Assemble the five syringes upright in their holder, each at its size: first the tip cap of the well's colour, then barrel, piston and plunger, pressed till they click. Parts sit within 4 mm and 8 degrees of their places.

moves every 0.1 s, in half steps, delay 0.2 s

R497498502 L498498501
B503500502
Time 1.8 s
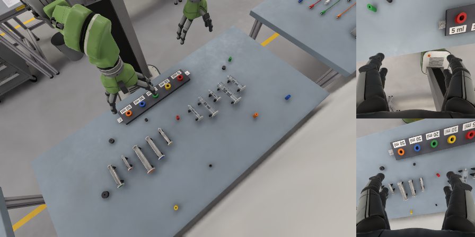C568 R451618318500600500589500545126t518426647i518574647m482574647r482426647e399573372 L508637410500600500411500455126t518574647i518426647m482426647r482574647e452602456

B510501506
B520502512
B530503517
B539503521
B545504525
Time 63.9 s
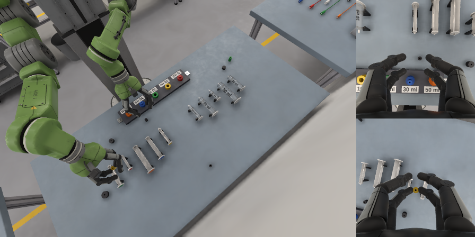C568 R436638261530592477440500420009t518487645i518511645m482512646r482487646e378592342 L453650323526591467422499438040t518528646i518472647m482472646r482528647e436598421

R543502600502500499500t500509495i500486492m500474486r500525486 L604488535502472499500
R544508599t500502499i500496499m500483493r500516493 L604488535500470500500e515490493
R543514598t500495502i500505503m500493498r500506498 L602490536499466498500e516492492
R542516596t500493502i500510504m500497499r500502499 L600494537501464497500e519496489
R542520596t500494502 L598496541502462499500e521498485
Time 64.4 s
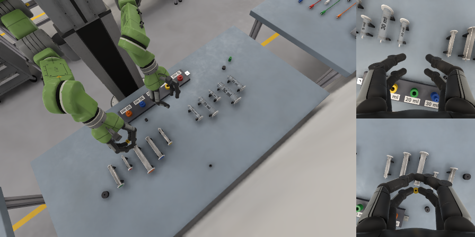C568 R445639283531592477440500420000t518493642i518504641m482511646r482489645e376596356 L479646330531591472435499424040t518528646i518472647m482472646r482528647e441597422

R542520596t500506497i500493496m500484492r500516493 L597494544502460499500e523494484
R542524596t500518492i500476487m500472484r500529485 L597496548501460497500e526494484
R542524596t500521489i500471482m500467479r500534479 L594498550501464497500
R542522596t500513493i500482489m500470483r500530483 L593500556502466499500
R541520594t500505497i500491496m500479490r500521490 L589502561500468500500
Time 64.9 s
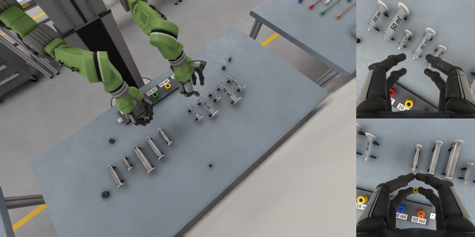C568 R458644311530592477440500420000t518493642i518505641m482511645r482488646e375600366 L509645342539591486467499405040t518528646i518472647m482472646r482528647e446596418

R541520597502500499500t500498501i500501501m500488496r500512496 L585504565499470498500
R541518597t500492503i500510504m500498500r500502500 L580508573501472497500
R541516597 L576510578501476497500
R538514589t500499500i500501500m500491496r500509496 L567514583502482499500
R530510573t500513494i500483491m500477488r500523488 L559516588502486499500
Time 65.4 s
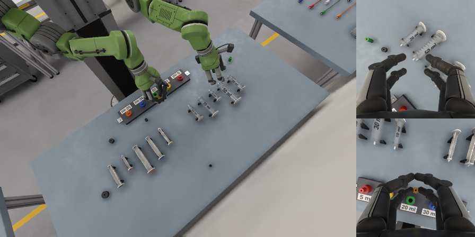C568 R470650337530592477439500421000t518490644i518507643m482512646r482488646e377602371 L533646359542591497496499400040t518528646i518472647m482472646r482528647e454596417

R522506555t500522488i500470482m500466479r500534479 L554518591499488498500
R513504537t500518491i500476486 L550520594501490497500
R508502521t500510495i500487493m500475486r500525486 L545516585502492499500
R503500512t500503499i500496499m500484493r500516493 L536512570502494499500
Rt500495502i500506503m500493498r500507498 L526508550502494499500
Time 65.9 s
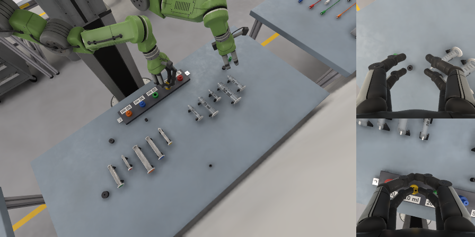C568 R478653354530592477439500421000t518493642i518503641m482511645r482489645e382602374 L550651383542591503509499400040t518528646i518472647m482472646r482528647e458598423

Rt500493502i500510504m500498499r500502499 L516504535
R497500499t500494502m500497499r500503499 L509502523499498498500
Rt500506498i500492497m500484493r500516493 L501500513
Rt500517492i500476487m500472485r500529485 L499498505
Rt500521488i500471482m500466479r500534479
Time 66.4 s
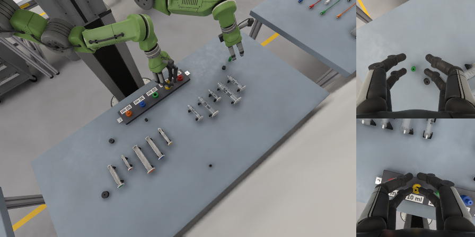C568 R479653356531592477440500420009t518487645i518512645m482513646r482487646e383602374 L557654396542591505513499401040t518528646i518472647m482472646r482528647e460598425

Rt500513493i500482489m500470483r500530483 L498498501
Rt500506497i500491495m500479489r500521489
Rt500499500i500501500m500488495r500511495
Rt500492503i500510504m500498499r500502499
hold
Rt500499501i500501501m500491497r500509497
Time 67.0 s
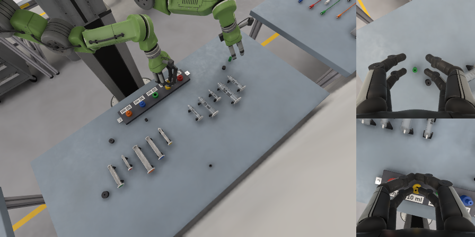C568 R479654356531592477440500420000t518492643i518505642m482512646r482488646e383602374 L557654397542591505513499401040t518528646i518472647m482472646r482528647e460599426

Rt500513494i500483492m500477489r500523489
Rt500522488i500470482m500466480r500534480
Rt500518490i500476485m500467480r500533480
R495498499t500509495i500486492m500475486r500526486 L495498499
Rt500502499i500496498m500484492r500517492
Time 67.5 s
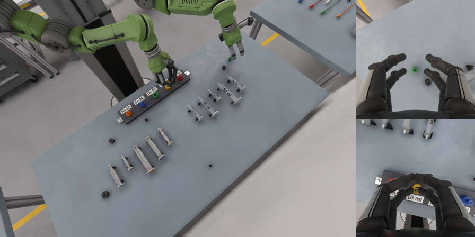C568 R479654356531592477440500420000t518493642i518504641m482511645r482488645e383602374 L557654397542591505513499401040t518528646i518472647m482472646r482528647e460599426

Rt500495502i500506503m500493498r500507498
Rt500493503i500510504m500498499r500502499 L497496499
Rm500497499
Rt500506497i500492496m500484493r500516493
Rt500518491i500476487m500471484r500529484
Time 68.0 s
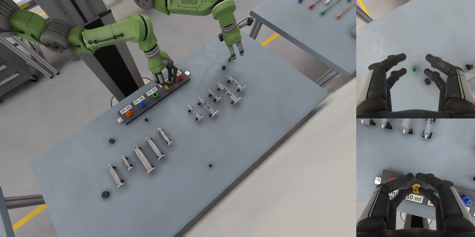C568 R478653356531592477440500420007t518488645i518510644m482513646r482487646e382603374 L557654397542591505513499401040t518528646i518472647m482472646r482528647e460599426

Rt500521489i500471483m500466480r500534480
Rt500512494i500483490m500471484r500529484
Rt500505497i500492496m500480490r500520490
R497500499t500498501i500502501m500489496r500511496
Rt500492502i500510504m500498499r500502499
Rt500493502
Rt500501500i500499500m500490496r500510496
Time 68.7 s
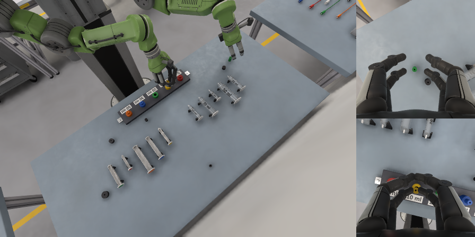C568 R478654356531592477440500420000t518492643i518505642m482512646r482488646e382603374 L557654397542591505513499401040t518528646i518472647m482472646r482528647e460599425

Rt500514494i500482491m500476488r500524488
Rt500522489i500470482m500466479r500534480
Ri500477486
Rt500508496i500487493m500475487r500525487
Rt500501499i500497498m500485493r500515493
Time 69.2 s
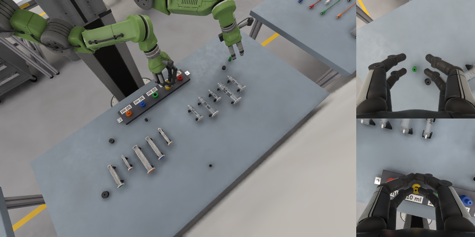C568 R478654355531592477440500420000t518493642i518504641m482511645r482488645e382603374 L557654397542591505513499401040t518528646i518472647m482472646r482528647e460599425

Rt500494502i500507503m500494498r500506498
Rt500493503i500510504m500498500r500502500
Rm500497499r500503499
Rt500507497i500490496m500483492r500517492
Rt500519490i500474485m500470483r500530483
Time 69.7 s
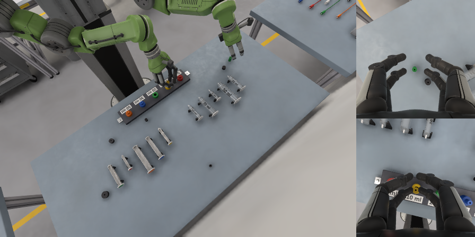C568 R478654355531592477440500420008t518487645i518511644m482513646r482487646e382603374 L557654397542591505513499401040t518528646i518472647m482472646r482528647e460599425

Rt500521488i500471482m500466479r500534479
Rt500512494i500483490m500471484r500529484
Rt500505497i500492496m500480490r500520490
R496502500t500498501i500502501m500489496r500511496 L497506502t500495500i500505500m500505500r500495500
R496510500t500492503i500510504m500498499r500502499 L497524502t500490500i500511500m500510500r500489500
R496514500 L497534502503498501500t500488500i500512500m500512500r500488500
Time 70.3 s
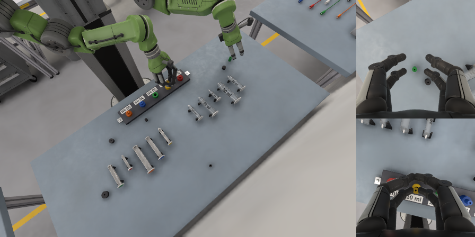C568 R478654355531592477440500420000t518493642i518504641m482511645r482488645e382603374 L557654397542591505513499401039t518528646i518472647m482472646r482528647e460599425

R497512499t500499500i500502501m500493497r500508497 L497534502t500488500i500512500m500512500r500488500
R497508499t500512495i500484492m500479490r500521490 L496526500t500497499i500505498m500505499r500495498
R499504498t500521489i500471483m500467481r500533481 L496516500t500490496i500516493m500516494r500483493
R499502498t500518491i500475485m500467480r500533480 L497504499t500498500i500502500m500503500r500498500
R499500498498500497500t500510495i500486492m500474486r500526486 Lt500494498i500508497m500510496r500490496
